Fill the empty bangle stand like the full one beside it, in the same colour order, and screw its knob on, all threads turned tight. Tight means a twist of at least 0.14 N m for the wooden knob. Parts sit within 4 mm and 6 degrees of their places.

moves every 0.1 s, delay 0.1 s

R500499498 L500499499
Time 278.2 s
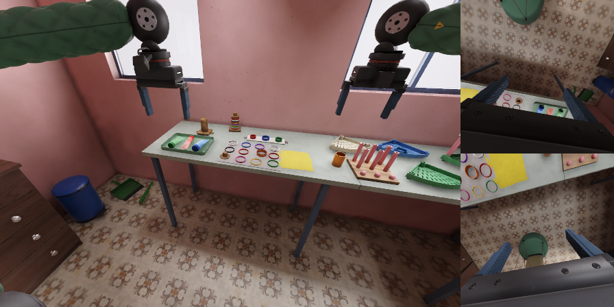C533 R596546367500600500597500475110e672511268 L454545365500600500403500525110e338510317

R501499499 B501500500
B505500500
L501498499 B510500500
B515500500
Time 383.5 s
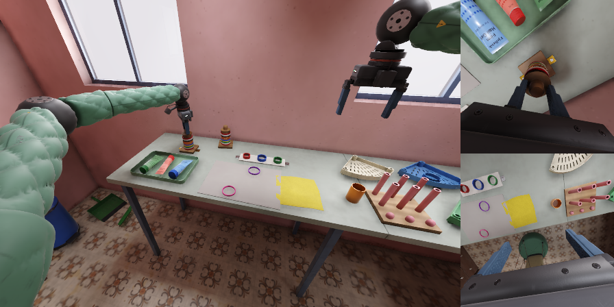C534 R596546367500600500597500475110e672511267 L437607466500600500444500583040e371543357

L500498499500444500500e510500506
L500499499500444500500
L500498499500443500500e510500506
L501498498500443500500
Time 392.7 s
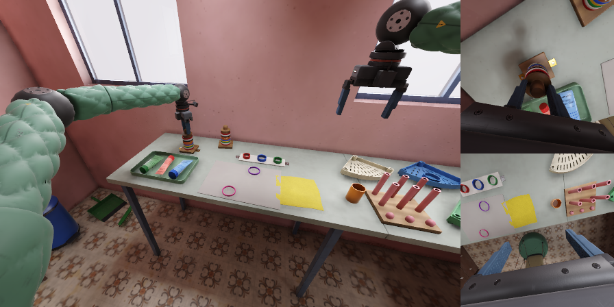C534 R596546367500600500597500475110e672511267 L437608466500600500564500423038e372537357

L500498499
hold
hold
L500498499500507501500
L500498499500527501500e509504505
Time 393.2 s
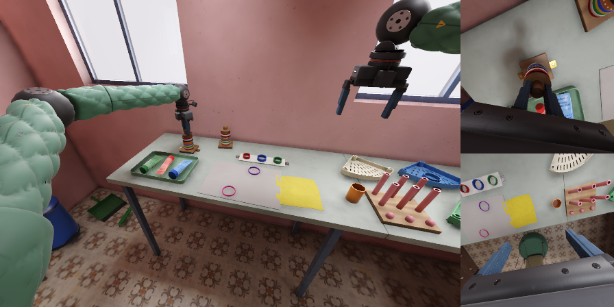C534 R596546367500600500597500475110e672511267 L437608466500600500566500425027e372537357

L500498499501546500500
L500498499501556500500e508506506
L500498499500558500500
L500498499500559500500
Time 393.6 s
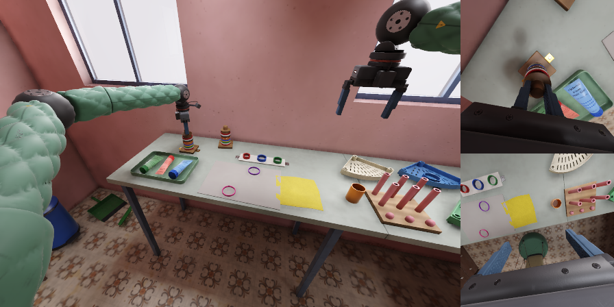C534 R596546367500600500597500475110e672511267 L437608466500600500519500402027e372538357

L500498500501558500500e508507506
L500498500500556500500
L500498500500557500500
L500498500501557500500e508506506
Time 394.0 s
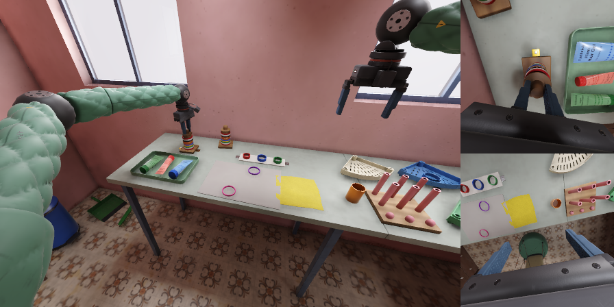C534 R596546367500600500597500475110e672511267 L437608466500600499441499420027e372540357

L500498500501558500500
L500498501500557500500
L500498501500557500500e509508506
L501498501501557500500
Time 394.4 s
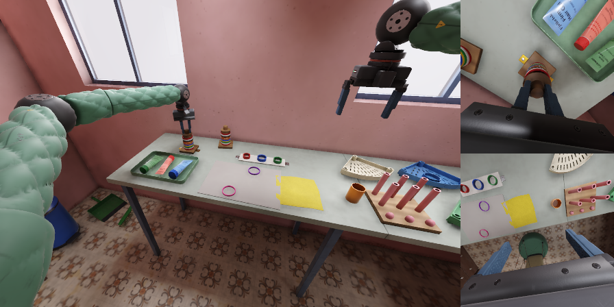C534 R596546367500600500597500475110e672511267 L437608466500600499401500488027e371542357

L501498501501558499500e508504505
L501498501501558499500
L501498501501557500500
L501498500501556500500e508507506
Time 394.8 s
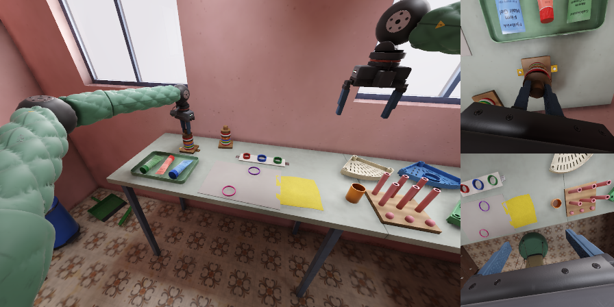C534 R596546367500600500597500475110e672511267 L437608466500600499424500565027e371543357

L502498500501557499500
L502498500500558499500e510505507
L502498500500558499500
L502498500500558500500e509504505
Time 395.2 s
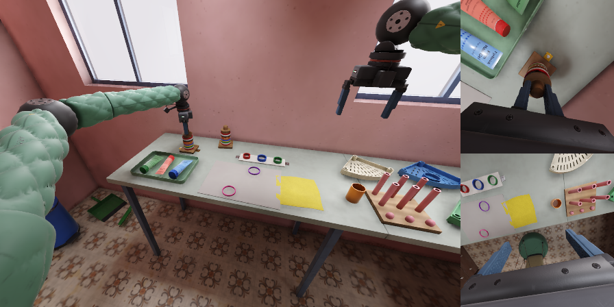C534 R596546367500600500597500475110e672511267 L437608466500600500493500600027e371544357

L502498499500557500500
L502498499500557499500e508506505
L502498499500558499500
L502498499500558500500e509504505
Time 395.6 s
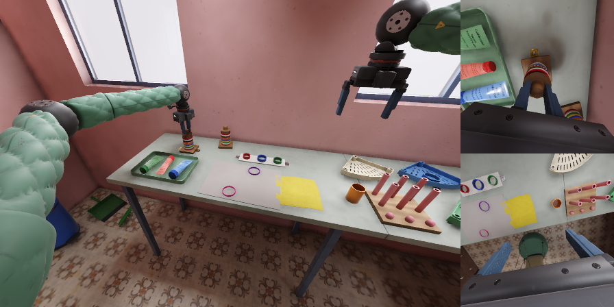C534 R596546367500600500597500475110e672511267 L437608466500600500568500573027e371546357

L502498499500557500500
L501498499500558500500
L501498498500556500500e507506504
L501498498500543500500
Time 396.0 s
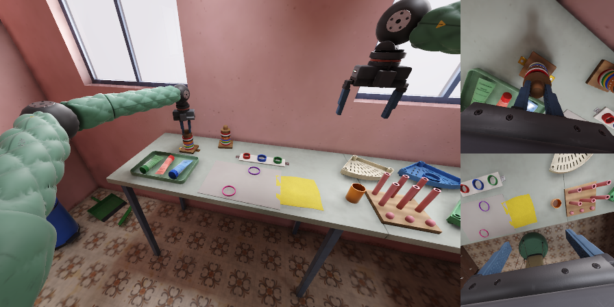C534 R596546367500600500597500475110e672511267 L437608466499600500600501499027e371547357

L501498498500521500500
hold
hold
L501498499500500500514
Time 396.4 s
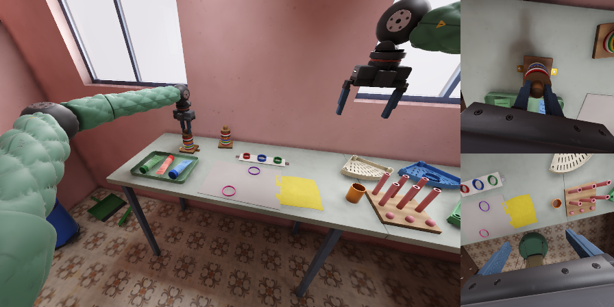C534 R596546367500600500597500475110e672511267 L437608466500600500592500462027e370547357

hold
hold
L500499498
L500499498500495500500
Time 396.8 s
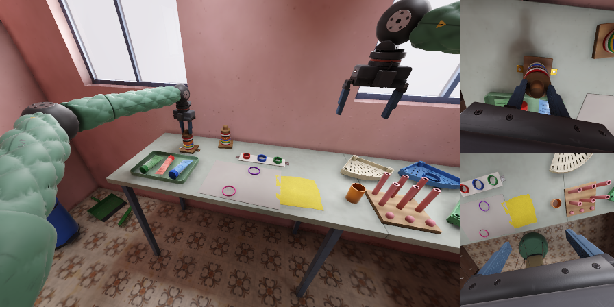C534 R596546367500600500597500475110e672511267 L437608466500600500592500462041e371547357

L500498499500475500500e509501505
L500498499500456500500
L501498499500446500500e510501506
L501498498500444500500
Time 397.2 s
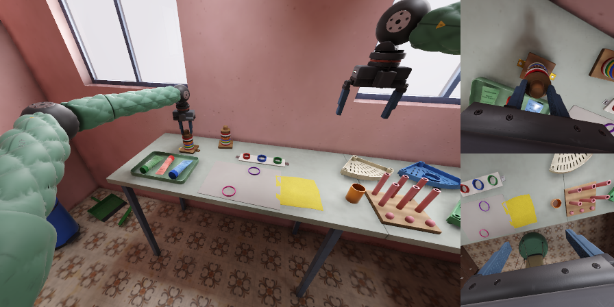C534 R596546367500600500597500475110e672511267 L437609466500600500600500504041e370547357

L501497499500444500500e509499504
L500498499500444500500
L500498499500443500500e510500506
L501498499500443500500
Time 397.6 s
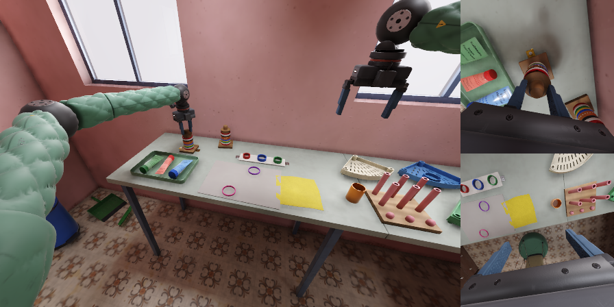C534 R596546367500600500597500475110e672511267 L437608466500600500567500574041e371545357

L500498498500442500500e510500507
L500498498500443501500
L500497499500443501500e510498505
L501499499500443500500
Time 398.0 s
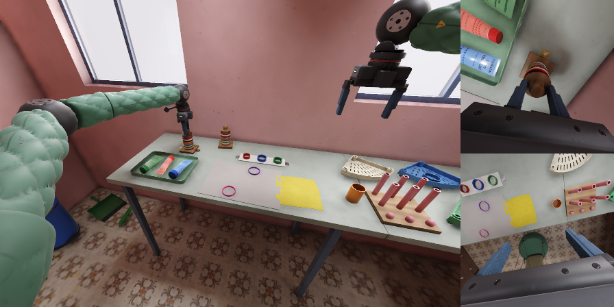C534 R596546367500600500597500475110e672511267 L437608466500600500492500600041e371545357

L501498499500444500500
L501498498500443500500e509501505
L500497499500443500478
L500497499501459500500
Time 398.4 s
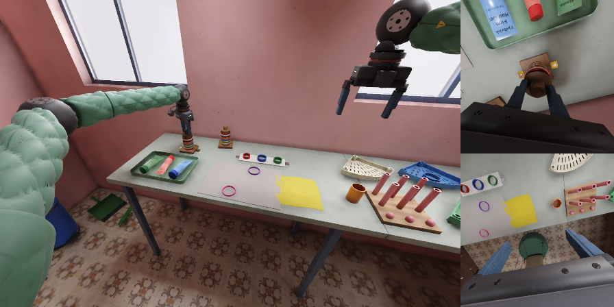C534 R596546367500600500597500475110e672511267 L437608466500600500422500563041e371544357

L500498499500481500500
hold
hold
L501498499500500500500
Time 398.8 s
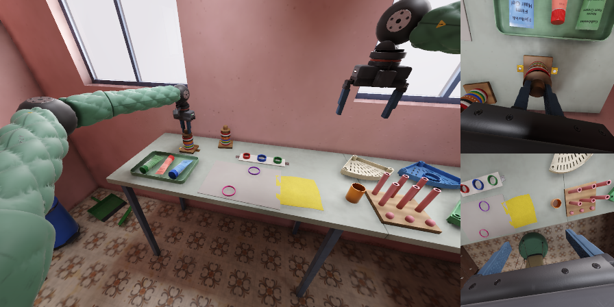C534 R596546367500600500597500475110e672511267 L437608466500600500408500540027e371543357

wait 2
L500498498500523500500e509502506
L500498498500545500500
L500498498500555500500e508505505
L500498499500556500500
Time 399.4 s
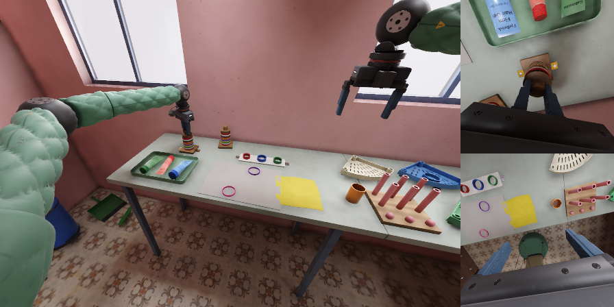C534 R596546367500600500597500475110e672511267 L437609466500600500432500573027e371544357

L500498499500556500500e510506507
L500498499500557500500
L500498499500556500500e510505507
L500498499500557500500
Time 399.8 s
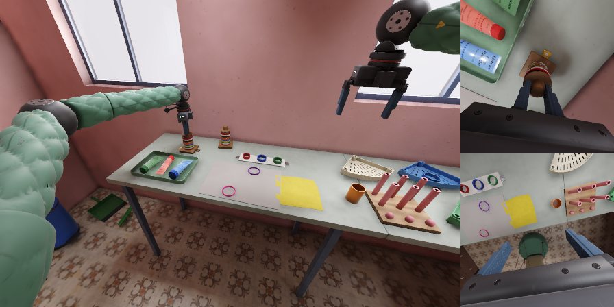C534 R596546367500600500597500475110e672511267 L437608466500600500505500600027e371545357

L500498500500557500500e509504505
L500498500500558500500
L501497500500558500500
L501498499500559500500e510506507
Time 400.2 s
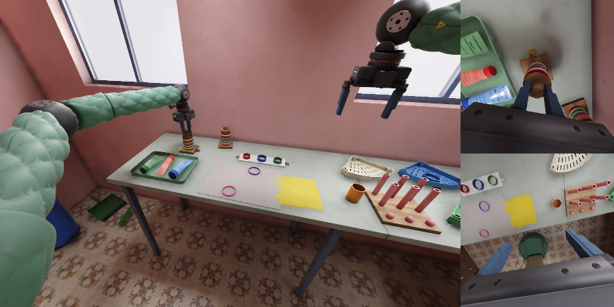C534 R596546367500600500597500475110e672511267 L437608466500600500575500566028e371546357

L501498499500558500500
L501498498500558500500e509504506
L501498498500558500500
L501498498500544500500
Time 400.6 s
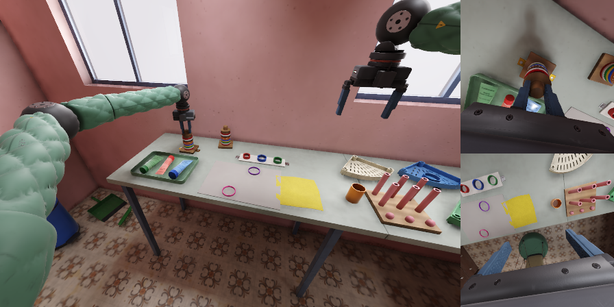C534 R596546367500600500597500475110e672511267 L437609466500600500599500490028e371547357

L501498499500521500500
hold
hold
L501498499501501500533
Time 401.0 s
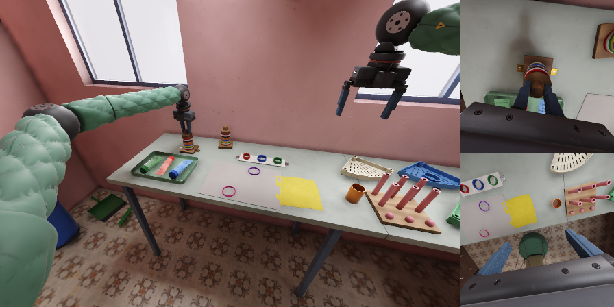C534 R596546367500600500597500475110e672511267 L437609466500600499593500463027e371548357

hold
hold
hold
L500495498
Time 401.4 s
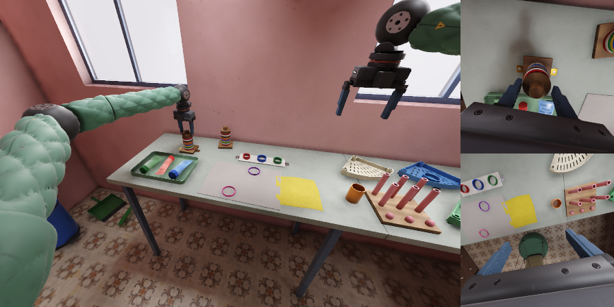C534 R596546367500600500597500475110e672511267 L437609466500600500592500462060e370548357

L500484498e510495506
L500472498e510490505
L500462495e508489504
L498458490e502488499
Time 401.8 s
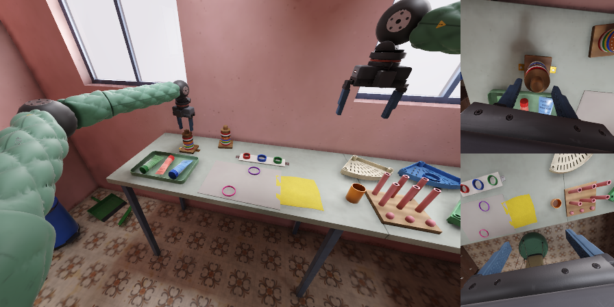C534 R596546367500600500597500475110e672511267 L437601466500600500592500462060e370545357

L495461480e495489496
L494465473e488490490
L494473473e490493493
L495481479
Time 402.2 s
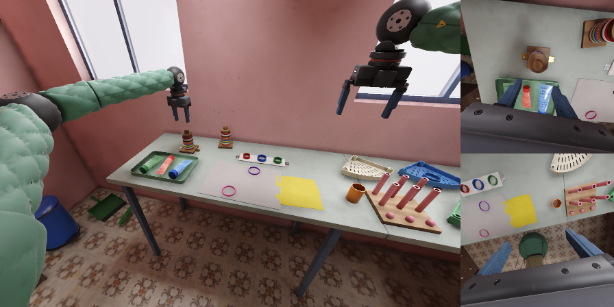C534 R596546367500600500597500475110e672511267 L435586458500600501592501462060e365539352

L498490489
hold
hold
hold
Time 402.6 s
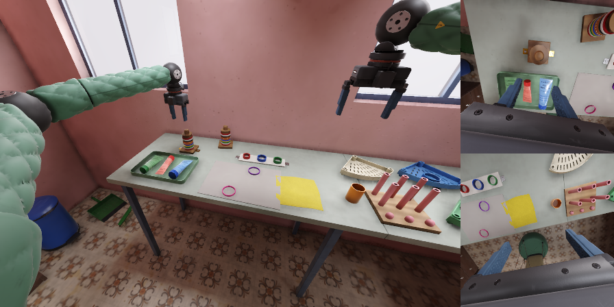C534 R596546367500600500597500475110e672511267 L434583455500600500592501462060e361538350

hold
hold
L501497497
L501497497
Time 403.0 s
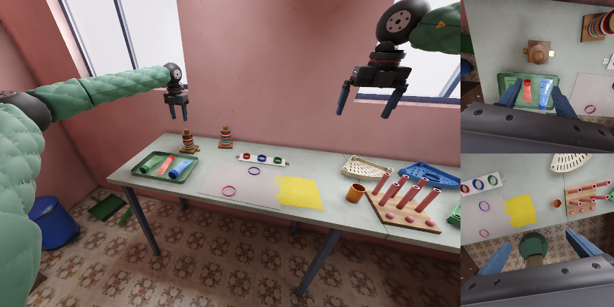C534 R596546367500600500597500475110e672511267 L434583454500600500592500462060e361538350

hold
hold
hold
hold
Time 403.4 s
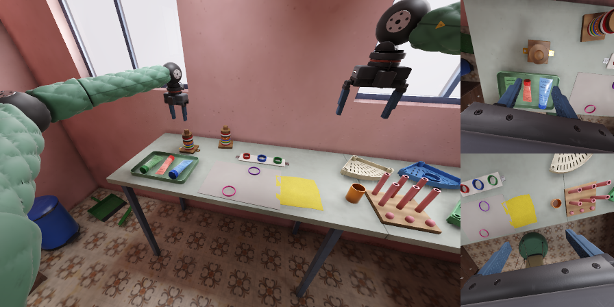C534 R596546367500600500597500475110e672511267 L434583454500600500592500462060e361538349

hold
hold
hold
hold
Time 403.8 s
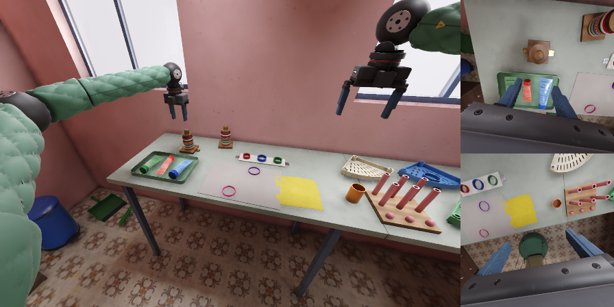C534 R596546367500600500597500475110e672511267 L434583454500600500592500462060e361538349

done
